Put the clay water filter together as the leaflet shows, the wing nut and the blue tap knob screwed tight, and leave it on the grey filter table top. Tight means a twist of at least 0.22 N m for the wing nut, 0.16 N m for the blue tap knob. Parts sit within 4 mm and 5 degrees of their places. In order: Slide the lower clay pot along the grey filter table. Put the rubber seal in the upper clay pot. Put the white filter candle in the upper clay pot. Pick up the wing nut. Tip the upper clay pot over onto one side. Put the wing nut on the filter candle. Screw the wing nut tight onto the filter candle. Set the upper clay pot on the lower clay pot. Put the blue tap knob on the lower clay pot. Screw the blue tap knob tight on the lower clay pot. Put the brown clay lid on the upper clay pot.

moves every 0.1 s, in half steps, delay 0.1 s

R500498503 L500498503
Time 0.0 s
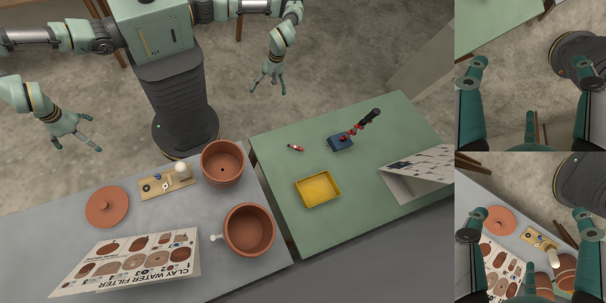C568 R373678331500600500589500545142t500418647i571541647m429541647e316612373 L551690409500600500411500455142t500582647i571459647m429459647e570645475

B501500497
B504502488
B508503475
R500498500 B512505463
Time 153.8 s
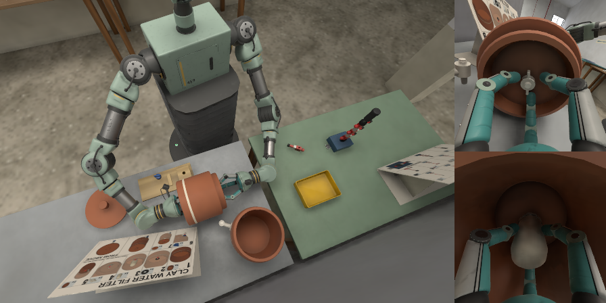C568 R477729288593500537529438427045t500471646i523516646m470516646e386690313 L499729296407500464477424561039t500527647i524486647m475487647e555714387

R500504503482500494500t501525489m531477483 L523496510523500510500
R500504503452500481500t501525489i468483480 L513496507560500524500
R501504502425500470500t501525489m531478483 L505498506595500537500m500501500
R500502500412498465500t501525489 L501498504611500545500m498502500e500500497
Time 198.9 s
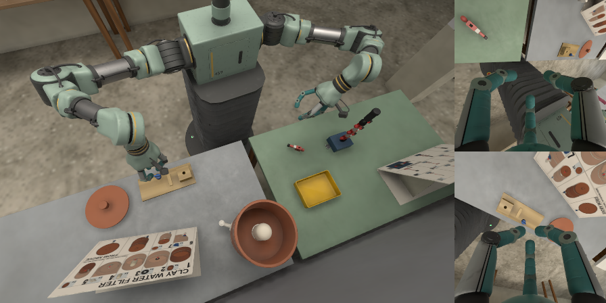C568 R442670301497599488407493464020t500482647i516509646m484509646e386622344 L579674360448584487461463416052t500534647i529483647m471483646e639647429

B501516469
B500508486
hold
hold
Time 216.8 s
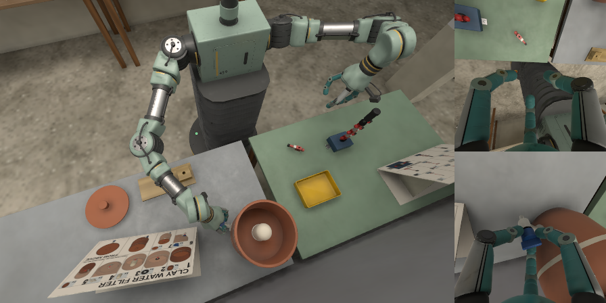C568 R502729262536593489590463478022t500479645i513511647m485511647e435672323 L602659367475597496450484415052t500534647i529483647m471483646e645632426

R492496503537594489500i489496494m509489494
R491496505519552492500m509490494
R492496506i489495494m510492495
R492496506502504499500t500502499m510493495
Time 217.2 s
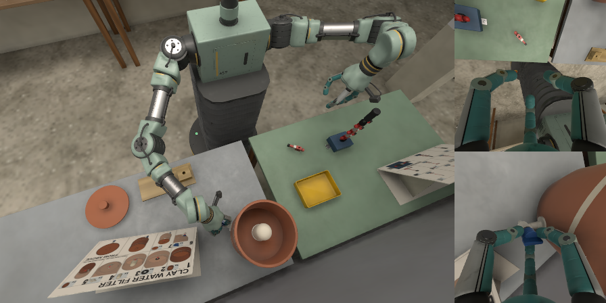C568 R502729262536593489557469424021t500479645i513512647m485508645e435674323 L602659367475597496450484415052t500534647i529483647m471483646e645632426

Ri489493493
Rm510494495
Rt500501500i494496497m505497498
Rt500500501i499500500m500499500
Rt500498500i501501500m498500500
Rt500497500i502501499m497501500
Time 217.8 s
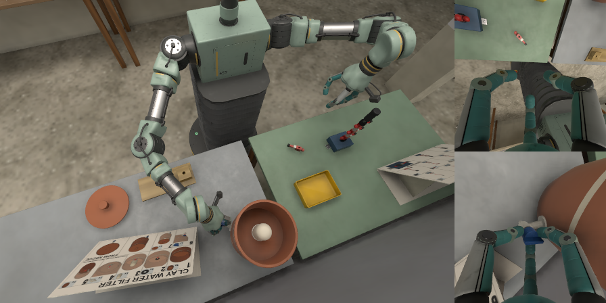C568 R501729262536593489555469423023t500479645i515513648m485509646e435674323 L602659367475597496450484415052t500534647i529483647m471483646e645632426

Rt500495500i502501499m497501500
Rt500498500i502500499m497501500
Rt500501500
Rt500502500
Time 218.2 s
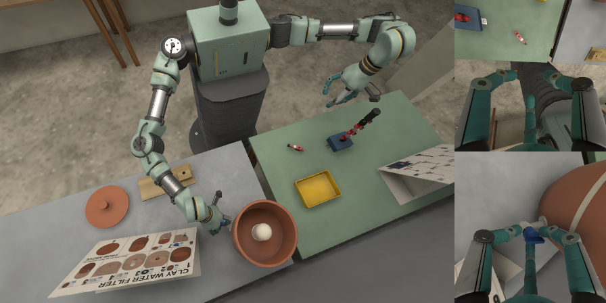C568 R501728262536593489556469423031t500475645i518515647m481511646e434674324 L602659367475597496450483415052t500534647i529483647m471483646e645632426

R498496504t500501500
R498492504
R495486504
R492480503
R488472504t500499501i504501500m498501500
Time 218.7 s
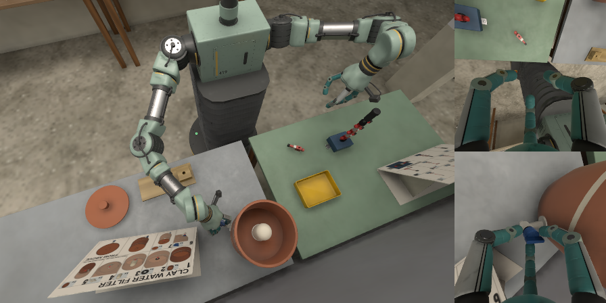C568 R501728263536593489556469423030t500477645i519515647m480511646e434674324 L602659367475597496450484415052t500534647i529483647m471483646e645632426

R487468505t500498501i504500500
R487470505491476502500t500497501i504499500m497502501
R491480505475434507500
R495490504459394512500
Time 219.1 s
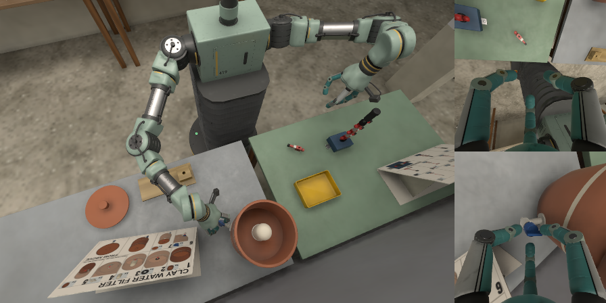C568 R499723263536593489560468427035t500475646i522515647m478512646e432672323 L602659367475597496450484415052t500534647i529483647m471483646e645632426

R500494503451372515500i500499499
R498496501447366516500
R498498501447364516500
R498498501446362515500
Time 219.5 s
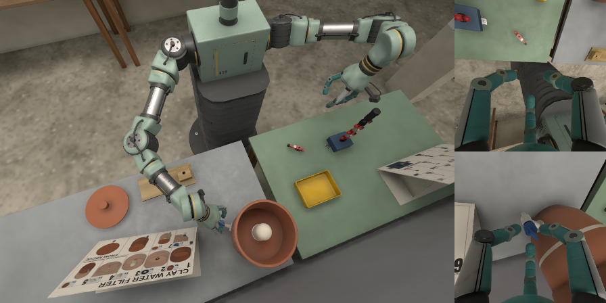C568 R499722263536593489593464495036t500474646i522513646m477513647e431668323 L602659367475597496450484415052t500534647i529483647m471483646e645632426

R500498503447362516500
R498496501447362516500
R498496501447364516500
R497498502447364516500
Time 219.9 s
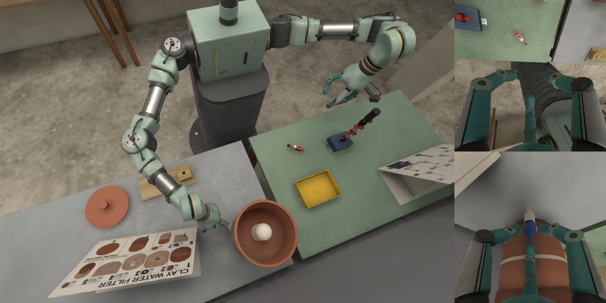C568 R499722263536593489567483572036t500474646i522513646m477513647e431666323 L602659367475597496450484415052t500534647i529483647m471483646e645632426

R498498504447364516500
R500496503446362515500
R500496503448362515500
R498496501447362516500
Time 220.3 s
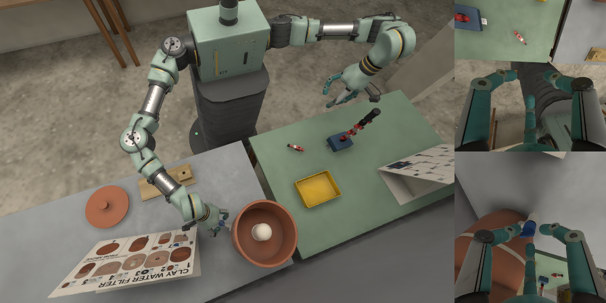C568 R499723263536593489494514599036t500474646i522513646m477513647e430663322 L602659367475597496450484415052t500534647i529483647m471483646e645632426

R498496501447364516500
R498498504446364515500
R498498504447364514500
R501508502456386512500
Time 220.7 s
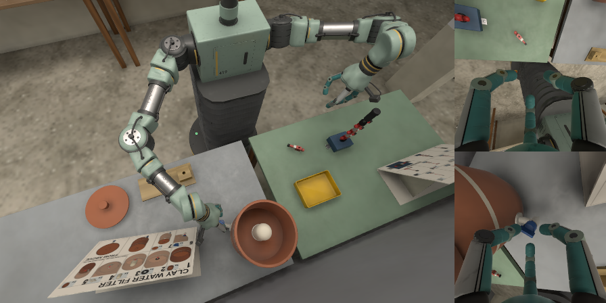C568 R499723263536593489426535557036t500474646i522513646m477513647e430661322 L602659367475597496450484415052t500534647i529483647m471483646e645632426

R509524498473428508500
R513534497
R513532497
R506520498i497498500m505497499
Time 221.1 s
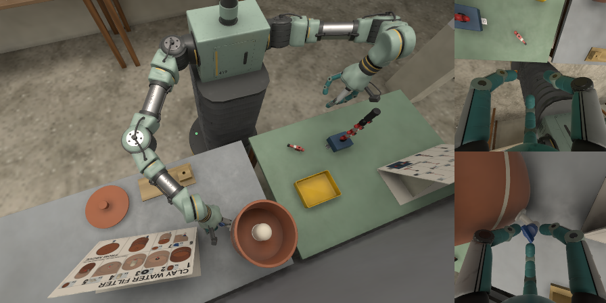C568 R500726263536593490409537516037t500473646i522513646m477513647e432662322 L602659367475597496450483415052t500534647i529483647m471483646e645632426

R503508500m505497500
R500500503i497498500
Ri497498500m504498500
Ri497498500m505497500
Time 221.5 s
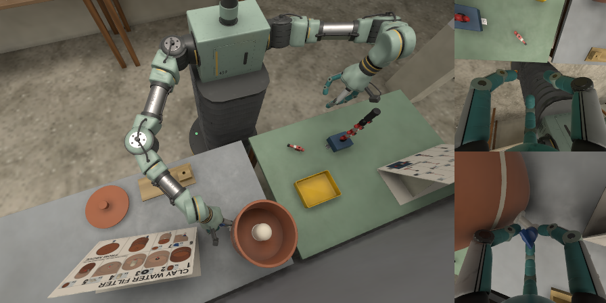C568 R501729262536593490409537517031t500474646i520512646m482510647e434663321 L602659367475597496450484415052t500534647i529483647m471483646e645632426

Ri497498500m505497500
Ri496498500m505497500
Ri496498500m500500499
Rt500501500i499500500m503498499
Rt500504499i496497498m507496497
Rt500508497i492495495m512494494
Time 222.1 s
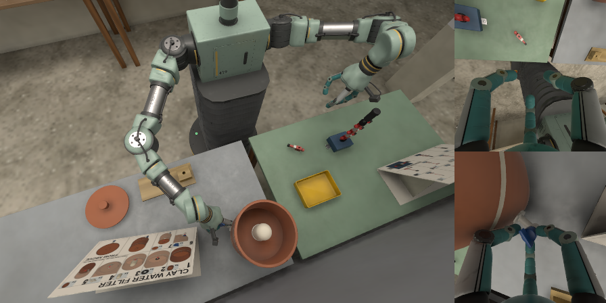C568 R501729262536593490409537517025t500474646i516510647m485508647e433663321 L602659367475597496450484415052t500534647i529483647m471483646e645632426

Rt500506498i493496496m510495495
Ri492496496m510494495
Rt500505499i491495496m510494495
Rt500506498i490495495m512493494
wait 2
R500496500516544495500i490495495
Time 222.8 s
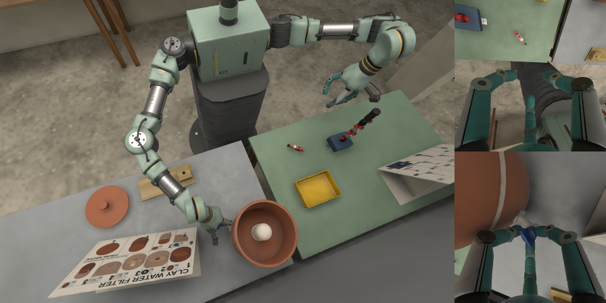C568 R501729263536593490409537517022t500477646i516509646m487508646e433663322 L602659367475597496450484415052t500534647i529483647m471483646e645632426

R500496500533588490500
R500496500547626486500
R498496501552636485500
R498498501553638484500
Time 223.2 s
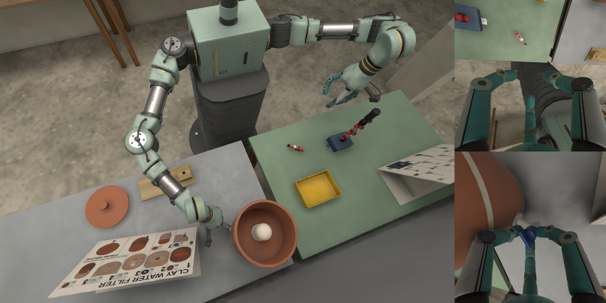C568 R501729263536593489424535554021t500477646i515509645m486508647e433664322 L602659367475597496450483415052t500534647i529483647m471483646e645632426

R497498500553638484500
R497498500553640484500i492495497
R497498500553640484500
R497496500553640484500
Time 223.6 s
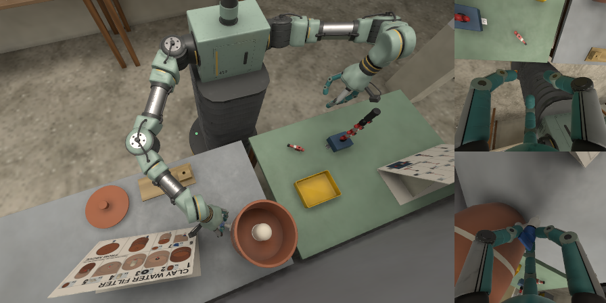C568 R501729263536593489490515598021t500478645i514509645m486509647e434666322 L602659367475597496450483415052t500534647i529483647m471483646e645632426

R494496499553640484500
R494494499553640484500m512491492
R494494499553640484500t500503499i492498497
R493496501553640484500m511489492
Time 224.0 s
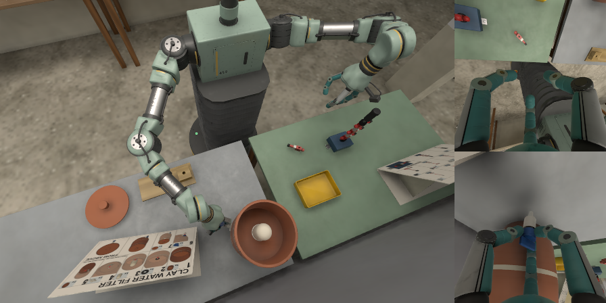C568 R502729263535593489564484575020t500479645i514508645m487511648e434668322 L602659367475597496450484415052t500534647i529483647m471483646e645632426

R491496502553640484500i491499496m511488492
R491496502555640482500
R492496503555640482500
R492496503555640482500
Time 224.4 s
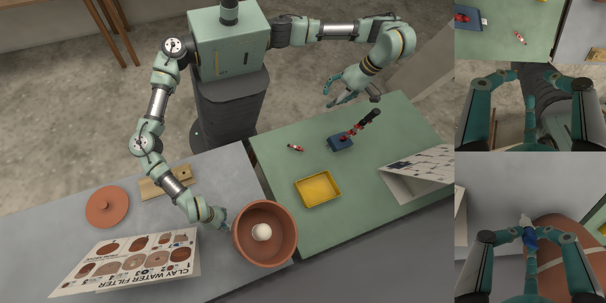C568 R502729262535593489593464499021t500479645i514510646m487511648e434671323 L602659367475597496450484415052t500534647i529483647m471483646e645632426

R491498505550632483500t500502499i493496496m509491494
R492496506537594489500t500501500i498498499m503497498
R492496506521552494500t500499500i500499500m499501501
Rt500498500i501500499m497501500
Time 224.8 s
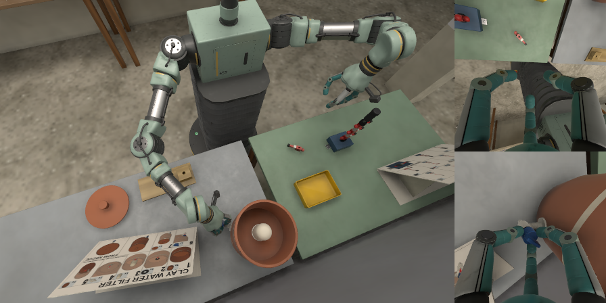C568 R502729262536593489562467428022t500479645i515511646m487511647e435673323 L602659367475597496450484415052t500534647i529483647m471483646e645632426

Rt500496500i502501499m496501500
Rt500495500i502501499m496501499
Rt500499500
Rt500502500i501500499
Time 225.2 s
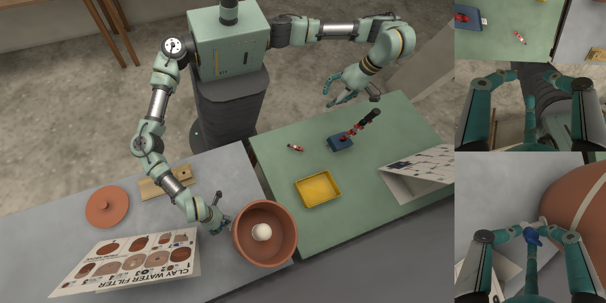C568 R501729262536593489555470422030t500476645i519513647m483514647e434673323 L602659367475597496450483415052t500534647i529483647m471483646e645632426

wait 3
Ri499500500
R500496503
hold
R501496502
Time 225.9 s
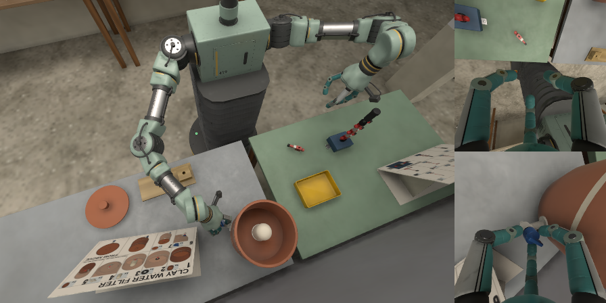C568 R501729262536593489555470422030t500478645i519514646m482514647e434673323 L602659367475597496450484415052t500534647i529483647m471483646e645632426

Ri502500500m499500500
Rt500498501i503500501m495501500
Rt500497502m495500500
Rm496499500
R495492504t500498501i501500500
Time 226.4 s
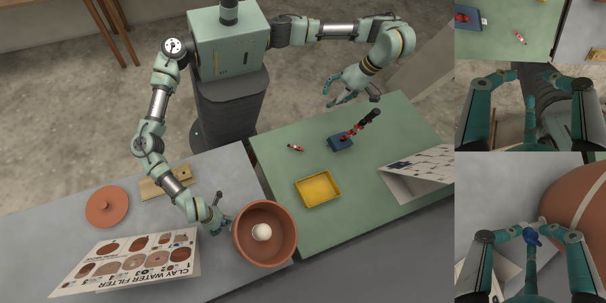C568 R501729262536593489555470422034t500476646i521513646m479515647e435673323 L602659367475597496450484415052t500534647i529483647m471483646e645632426

R491480505t500499500i501500500
R487470505t500499500
R485464507
R487470505491476502500
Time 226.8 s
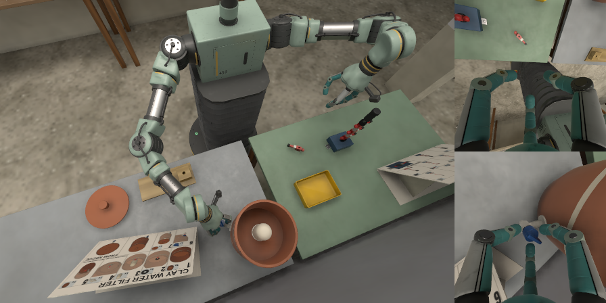C568 R500726263536593489555470422036t500474647i522513647m477513647e433672323 L602659367475597496450484415052t500534647i529483647m471483646e645632426

R491478505473432508500
R497490502459390512500
R498496501448368515500
R498498501446362515500
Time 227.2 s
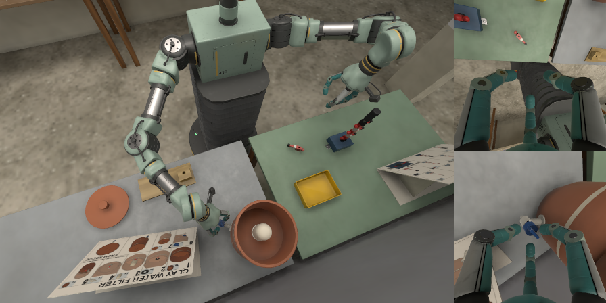C568 R499723263536593489577464446037t500474647i522513647m477513647e431669323 L602659367475597496450484415052t500534647i529483647m471483646e645632426

R498496501444360516500
R498498504444360516500
R498496504445360518500
R498496501445360518500
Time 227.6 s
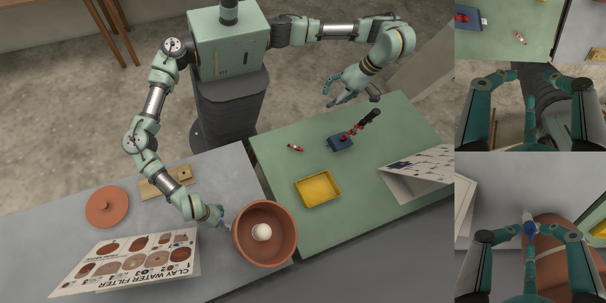C568 R499723263536593489590469530037t500474647i522513647m477513647e431666323 L602659367475597496450484415052t500534647i529483647m471483646e645632426

R498496501445358518500
R498498501447358516500
R500498503446358515500
R500498503446360515500
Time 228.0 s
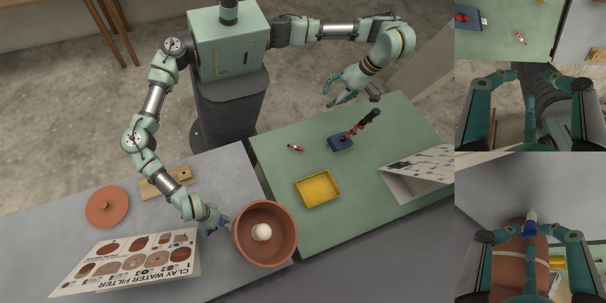C568 R499723263536593489538496592037t500474647i522513647m477513647e431664322 L602659367475597496450484415052t500534647i529483647m471483646e645632426

R498496501444360516500
R497496502444360516500
R497498502444360516500
R498498504445360518500
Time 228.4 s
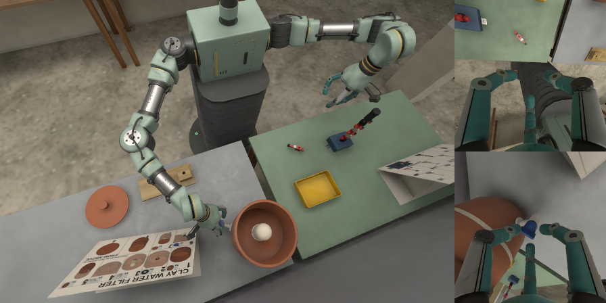C568 R499723263536593489459526587037t500474647i522513647m477513647e430662322 L602659367475597496450484415052t500534647i529483647m471483646e645632426

R500496503445360518500
R504506502454382513500
R510524500472426507500
R512536499
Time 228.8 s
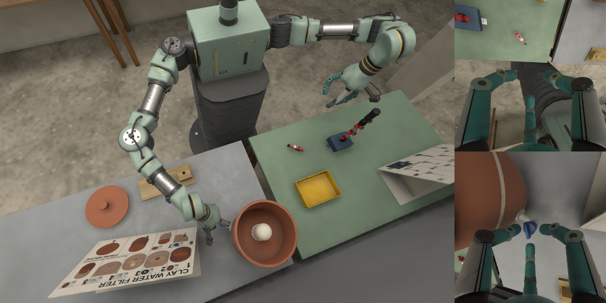C568 R499723263536593489410537521037t500474647i522513647m477513647e430660322 L602659367475597496450484415052t500534647i529483647m471483646e645632426

R512532499
R507518499t500505500i496497500m505497500
hold
R500502503498500501500t500505500i496497500m505497500
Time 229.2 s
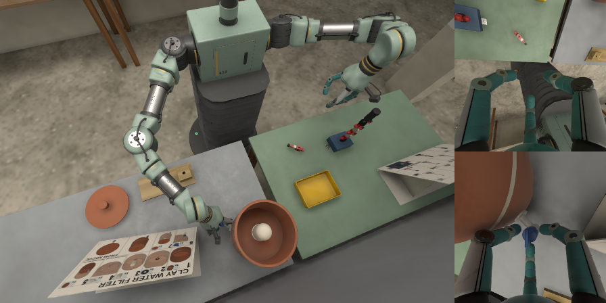C568 R501728262536593489407537506036t500474647i522513647m478513647e433663321 L602659367475597496450484415052t500534647i529483647m471483646e645632426

Rt500505500i496497500m506497499
Rt500505500i496498500m505497500
Rt500500499i495498500m505497500
Rt500503498i497498498m503498498
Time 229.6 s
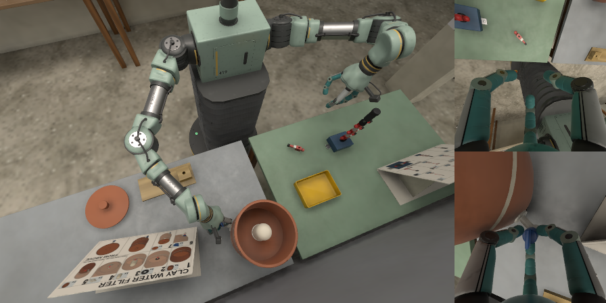C568 R501729262536593489407537506024t500480647i518510647m483510647e433663321 L602659367475597496450483415052t500534647i529483647m471483646e645632426

Rt500506497i493496496m507496496
R498498501t500511496i490494494m511494493
Ri489494495
hold
hold
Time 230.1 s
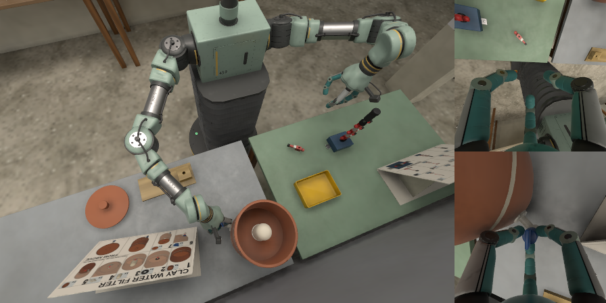C568 R501729262536593489407536506022t500480647i516509646m484509646e434663321 L602659367475597496450484415052t500534647i529483647m471483646e645632426

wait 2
R497496502518546494500
R497496502536590487500
R497496502549628485500
R497496502553638484500
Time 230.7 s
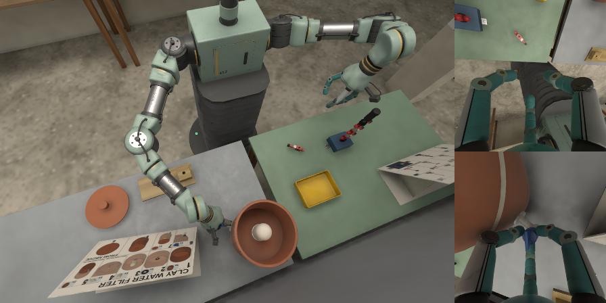C568 R501729262536593489412538528021t500480647i517509646m485509646e433664322 L602659367475597496450483415052t500534647i529483647m471483646e645632426

R497498502556640484500t500509496i490496495m508495496
R497498502555640482500t500510496i489497495m509494495
R498498504555640482500t500508497i491499497m508494496
R498496504555640482500t500506498i493502499m507493496
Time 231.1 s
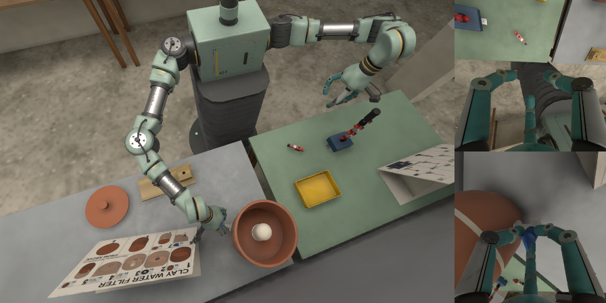C568 R501729262536593489465524591021t500481646i516506645m485511647e433665322 L602659367475597496450484415052t500534647i529483647m471483646e645632426

R501496504555640482500t500507497m507491495
R500494503555640482500t500506498i494504500m507490495
R500494503555640482500t500505498i494504499m507488494
R500494503555640482500
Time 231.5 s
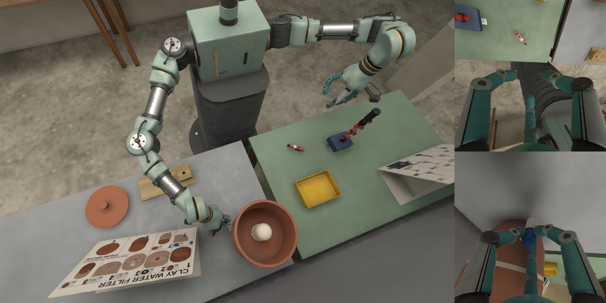C568 R501729262535593489544494589022t500482646i515507645m483514648e433667322 L601659367475597496450484415052t500534647i529483647m471483646e645632426

R500494503555640482500
R498494501554642481500m509486493
R498494501554642481500t500506498i494499498m511485492
R498496501554642481500i494498497m512484491e511524504
